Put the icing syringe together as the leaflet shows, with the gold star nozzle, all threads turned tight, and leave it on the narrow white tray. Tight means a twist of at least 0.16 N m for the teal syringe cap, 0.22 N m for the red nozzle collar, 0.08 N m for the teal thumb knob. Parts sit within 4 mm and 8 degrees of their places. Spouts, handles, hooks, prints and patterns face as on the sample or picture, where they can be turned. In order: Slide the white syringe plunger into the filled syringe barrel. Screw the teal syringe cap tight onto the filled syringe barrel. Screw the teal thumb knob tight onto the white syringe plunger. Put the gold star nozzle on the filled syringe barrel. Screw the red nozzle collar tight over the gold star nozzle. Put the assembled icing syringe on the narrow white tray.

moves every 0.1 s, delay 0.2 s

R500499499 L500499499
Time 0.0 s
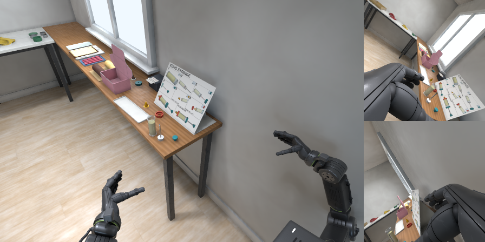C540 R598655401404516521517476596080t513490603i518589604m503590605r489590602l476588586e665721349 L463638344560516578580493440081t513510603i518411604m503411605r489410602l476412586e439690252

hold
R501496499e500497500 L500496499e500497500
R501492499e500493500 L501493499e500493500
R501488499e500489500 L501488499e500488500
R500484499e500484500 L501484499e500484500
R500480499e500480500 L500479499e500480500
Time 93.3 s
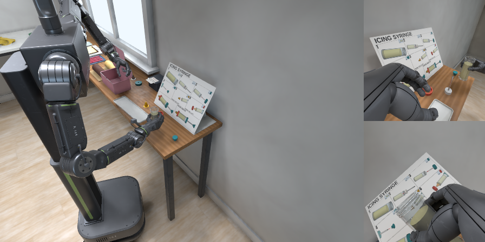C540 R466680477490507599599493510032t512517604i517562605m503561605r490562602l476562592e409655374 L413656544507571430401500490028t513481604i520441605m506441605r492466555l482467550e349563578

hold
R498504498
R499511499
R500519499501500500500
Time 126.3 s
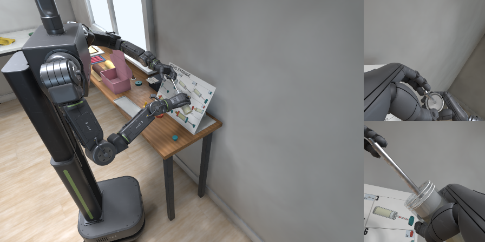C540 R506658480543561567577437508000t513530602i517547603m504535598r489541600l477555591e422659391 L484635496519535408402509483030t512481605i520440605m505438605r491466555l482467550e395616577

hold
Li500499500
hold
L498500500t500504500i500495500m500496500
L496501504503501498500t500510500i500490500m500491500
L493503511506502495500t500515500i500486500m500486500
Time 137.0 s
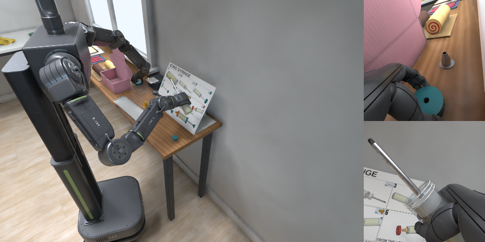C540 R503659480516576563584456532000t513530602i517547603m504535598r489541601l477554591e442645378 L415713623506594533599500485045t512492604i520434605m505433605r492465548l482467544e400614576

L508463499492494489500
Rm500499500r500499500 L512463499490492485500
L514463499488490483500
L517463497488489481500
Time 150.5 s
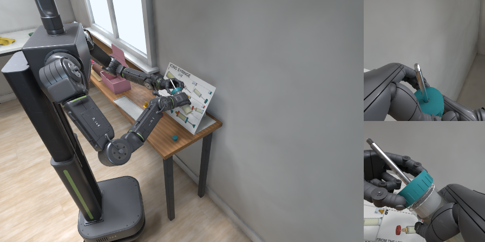C540 R503659480516576563584456532000t513530602i517547603m504535598r489541600l477554591e442645378 L495645483537510407414542471045t512491604i520436605m505433605r492464547l482465542e394647552

L499500499
Lt503472495
hold
L498499500
L497498502
L496497503
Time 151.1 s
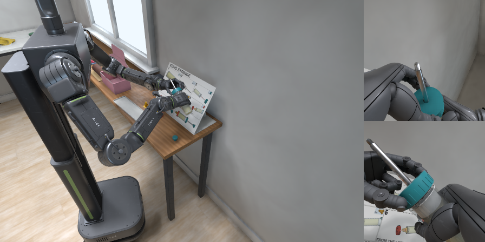C540 R503659480516576564584456531000t513530602i517547603m504535598r489541600l477554591e441645378 L495645483537509407414542470045t512492604i520436605m505433605r492464547l482465542e394647551

hold
hold
hold
hold
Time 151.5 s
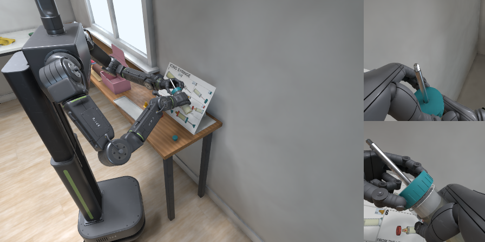C540 R503659480516576563584456532000t513530602i517547603m504535598r489541600l477554591e441646378 L494645483537510408414542470045t511491604i520436605m505433605r492464547l482465542e394647552

L500499499504505493500
L501500497510512485500
L503499497519522471500
L503498498527531461500e559454513
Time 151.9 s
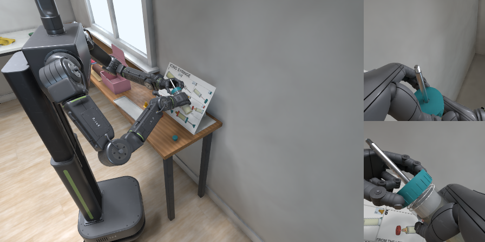C540 R503659480516576563584456532000t513530602i517547603m504535598r489541600l477554591e442645378 L494645483536510407414543471045t512492605i520436605m505433605r492464547l482465542e394646553

L502497499533537454500
L501497498536540451500
L499496498537541450500
L498495497537541449500
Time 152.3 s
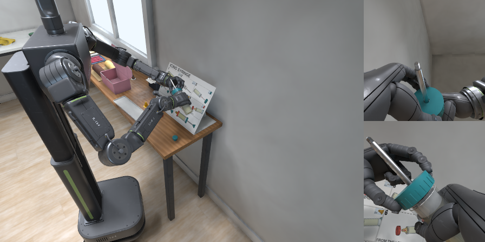C540 R503659480516576563584456532000t513530602i517547603m504535598r489541600l477554591e442645378 L495645482512527405440579515045t513492605i520436605m505434605r492464547l482465542e410634557

L498495497537541449500
L498496497537541449500
L497496496537541449500e541442476
L497496496536541449500e533434481
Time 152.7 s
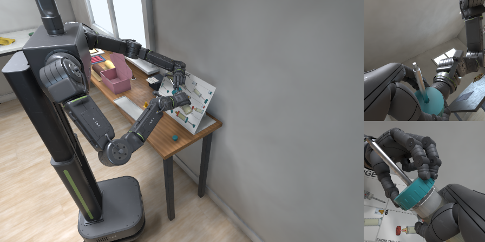C540 R503659480516576563584456532000t513530602i517547603m504535598r489541600l477554591e442645378 L494645482498561421505579561045t513492605i520436605m505433605r492464547l482465542e429619551

L496496496536541449500e525427486
L495497497536541449500e516429490
L495498498536541449500e509433492
L494499498536541449500e504439493
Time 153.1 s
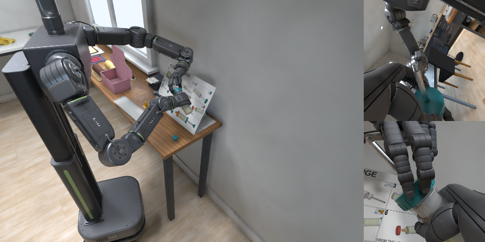C540 R503659480516576564584456532000t513530602i517547603m504535598r489541600l477554591e442645378 L494645482511586450568530567045t513492605i520436605m505434605r492464547l482465542e440600545

L494500499536541449500e500446494
L495500499536541449500e497452494
L495500499535541449500
L495501500535541449500
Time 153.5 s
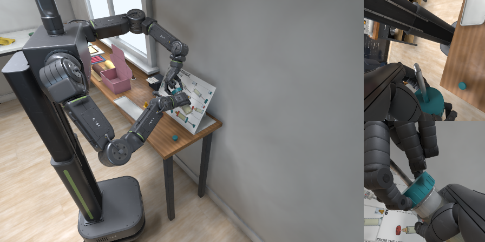C540 R503659480516576563584456532000t513530602i517547603m504535598r489541600l477554591e442645378 L494646482545585473588463528044t513492605i520436605m505433605r492464547l482465542e442580544

L495502501535541450500e499473488
L496502501534540452500t500478497i499509499m501511498e502499496
L497501500527533460500t500492500i500503500m500504500e503513501
L498500499519524470500t500501500i500499500m500499500
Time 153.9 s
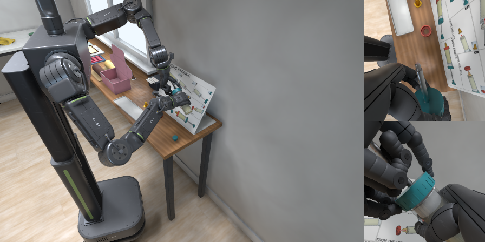C540 R503659480516576563584456532000t513530602i517547603m504535598r489541600l477554591e442645378 L494646483576560475553421469044t513492605i520436605m505434605r492464547l482465542e441565540

L498499500509512484500t500501500i500499500
Ri500491497m500498498r500499500l499500500 L498499499502502496500t500502500i500499500m500499500
L498499499493491510500t499502500i500499500m500499500
L499498499486482521500t499505500i499494500m500495500r500501501l500500501
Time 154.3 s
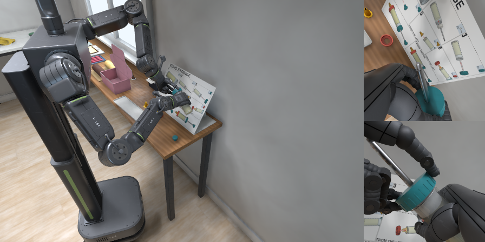C540 R503659480516576563584456532000t513530602i517547603m504535598r489541600l477554591e442645378 L494646482584541464516419443049t514494605i520433605m505431605r492464547l482465542e442568540

L500497499477473533500t499506499i499489499m500490499r500502503l500501503
L500496499471467541500t500504500m500493500r500501505l501502505
L501495499467463546500t500501500i500495500r500501504l500501503
L501495499465462548500i500499500
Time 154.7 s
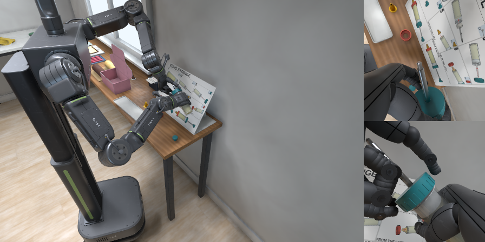C540 R503659479516576563584456532000t513530602i517547603m504535598r489542601l476555591e442645378 L494646482580552472538418457059t513498605i520427605m505426605r492465548l481466543e441569541

L502495499465461549500r500500502l500500501
Rr500499500l501499500 L502496500464462549500i500501500r500500502e503539500
L502497501465461549500l501500501e504537497
L502498501465461549500r500500502l501500501e503535495
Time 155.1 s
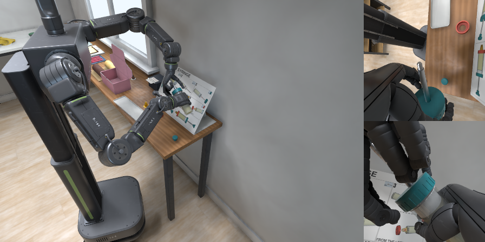C540 R503659480516576563584456532000t513530602i517547603m504535598r489542601l476555591e442645378 L494645482552582476586451517064t513499605i520422605m505422605r492466553l482467547e441578545

L503499502465461549500l500500501
L503499503465461549500l500500501
L502501504465461549500r500500501l500500501
L501502505465461549500l500500501
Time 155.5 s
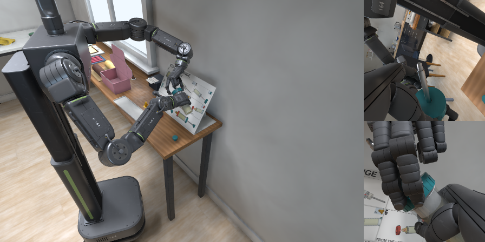C540 R503659480516576563584456532000t513530602i517547603m504535598r489542601l476555591e442645378 L494645482518589457578514561064t513499605i520423605m505422605r492466555l482467548e442589544

L500503505466461549500l500500501
L499504504466461550500
L498504504465461550500
L497504504465461550500
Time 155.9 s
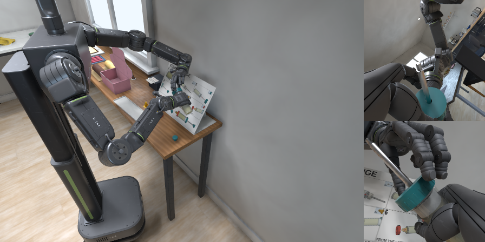C540 R503659480516576563584456532000t513530602i517547603m504535598r489542601l476555591e441645378 L495645482499570429524569568064t513499605i520423605m505422605r492466556l482467549e438605547

L496504503465461550500
L496505503465461550500
L495505501465461550500
L494505500466462548500
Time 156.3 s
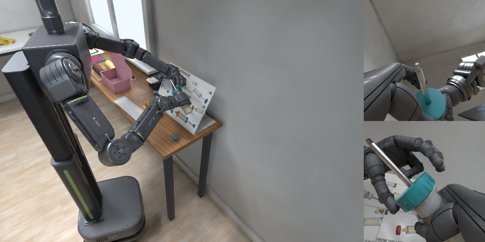C540 R503659480516576563584456532000t513530602i517547603m504535598r489542601l476555591e441645378 L495645482505538408457584532064t513499605i520423605m505422605r492466556l482467550e424620556

L493504500472469541500
L493503499480477531500
L495502499488487518500
L497501499
